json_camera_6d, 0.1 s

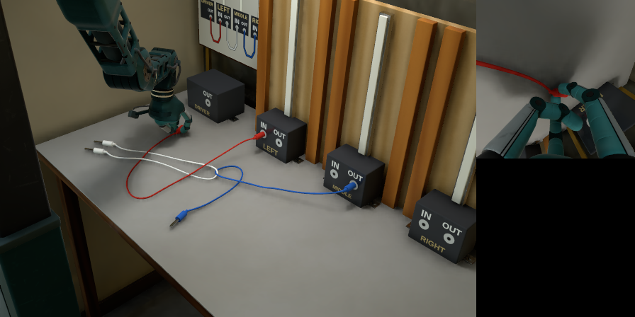R -176 -83 1567, 19 48 86, 36 -85 39, 22, tips 0 29 106, 12 7 153, -12 7 153. Base. Camera 1638, 1 -83 -56
{"arm": {"position": [-0.176, -0.083, 1.567], "rotation": [-0.912, -0.236, 0.335, 0.363, -0.846, 0.391], "gripper": 0.022, "thumb": [0.000, 0.029, 0.106], "index": [0.012, 0.007, 0.153], "middle": [-0.012, 0.007, 0.153]}, "base": [0.000, 0.000, 0.000]}

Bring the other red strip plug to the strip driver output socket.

{"arm": {"position": [-0.176, -0.087, 1.563], "rotation": [-0.912, -0.236, 0.335, 0.363, -0.845, 0.394], "gripper": 0.008, "thumb": [0.000, 0.030, 0.106], "index": [-0.004, -0.002, 0.144], "middle": [0.003, -0.002, 0.144]}, "base": [0.000, 0.000, 0.000]}
